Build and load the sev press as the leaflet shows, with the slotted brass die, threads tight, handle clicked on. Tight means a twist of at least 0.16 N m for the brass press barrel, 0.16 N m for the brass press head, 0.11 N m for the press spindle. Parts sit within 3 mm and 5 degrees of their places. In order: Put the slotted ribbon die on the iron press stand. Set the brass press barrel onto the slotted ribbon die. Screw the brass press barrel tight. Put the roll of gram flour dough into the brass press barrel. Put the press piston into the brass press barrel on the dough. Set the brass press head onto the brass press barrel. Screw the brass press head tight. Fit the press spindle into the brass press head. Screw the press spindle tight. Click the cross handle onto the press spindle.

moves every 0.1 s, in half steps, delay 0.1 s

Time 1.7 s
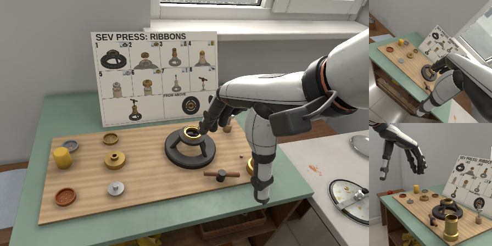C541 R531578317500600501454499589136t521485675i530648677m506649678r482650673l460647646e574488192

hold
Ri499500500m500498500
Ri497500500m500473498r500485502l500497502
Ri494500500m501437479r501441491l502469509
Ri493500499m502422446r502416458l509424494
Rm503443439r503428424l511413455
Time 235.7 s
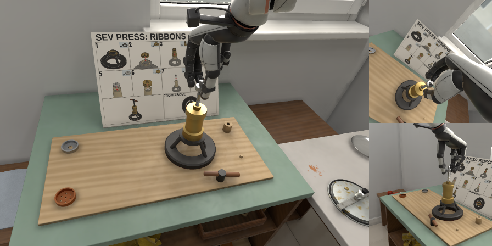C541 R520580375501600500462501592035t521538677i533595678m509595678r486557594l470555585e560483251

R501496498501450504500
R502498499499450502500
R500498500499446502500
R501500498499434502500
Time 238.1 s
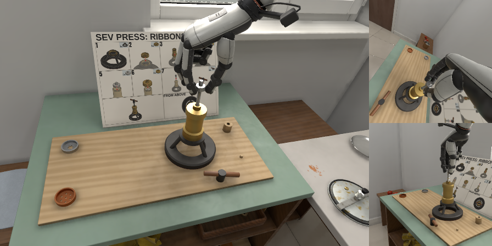C541 R520580375500600500400500499019t521543677i534583679m509584678r486557594l470555584e564510278

R501498498500504500500i498494498r500500496l501501496
R499498498500528500500r500500496l501501496
R499498498500554500500m499492497r500500496
R499498496502566499500t501514496i499493497r500500496l500501497
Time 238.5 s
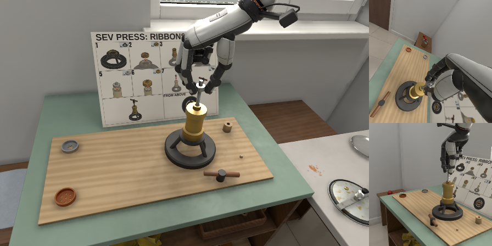C541 R520580375500600500400500503017t522545677i534583678m509583678r486557590l470556580e564506275

R499498496502570499500t501516495i499492497m499491496r499501496l500501497
R499498498502574499500t502518495i499491497m500490496r499501496l500501497
R501498498504570499500t503519494r500501496l500501497
R499496496503560497500r500501497
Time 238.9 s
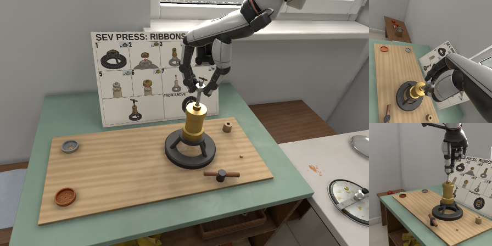C541 R520580375499600498418500557016t521545676i534583678m508582678r486557584l470557575e564491262

R499496496503552497500r500502498l500501498
R499498496501550498500
R501498496501546498500r499502498l500501499
R499498498501544498500
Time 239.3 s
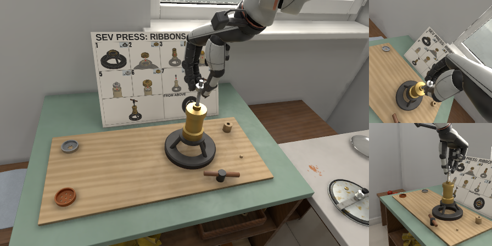C541 R520580375500600499444500583016t521546676i534583678m509583678r486559581l469558573e561485253

R499498498501542498500
R499498496501542498500r500502499
R499498496501544498500
R499498496501546498500
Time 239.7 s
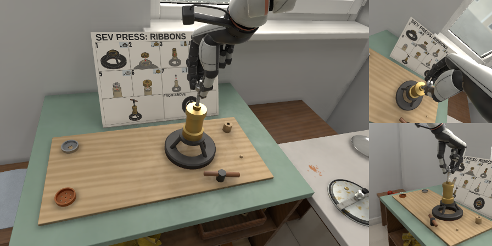C541 R520580375499600499478500598016t521546676i534583678m509583678r486560580l469559572e559483249

R499498498501546496500
R499498498501548496500
R499496498499554496500
R499496498499566498500
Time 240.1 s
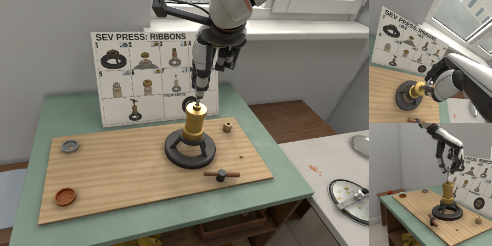C541 R520580375499600500509500600016t521546676i534583678m509583678r486561579l469559572e555483249

R499498498501578498500
R499496498501582496500
R499496498499582496500
R499496498499580496500
